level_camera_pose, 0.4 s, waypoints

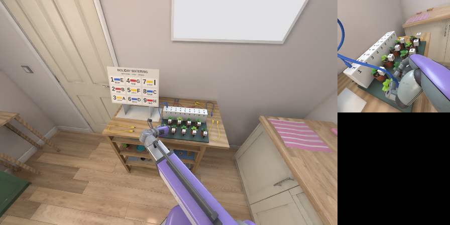R -42 674 581, -10 56 82, 99 11 5, 0, tips 18 35 104, 19 58 103, 6 36 86, -8 31 77, -18 32 69. Base. Head 18 43. Camera 1685, 0 68 74, 100 0 0
R489669395490556582599511505000t500500500i500500500m500500500r500500500l500500500 B500500500 E500500

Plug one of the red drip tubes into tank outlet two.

R490662387490556582599511504007t499495501i499508502m500500501l500501502
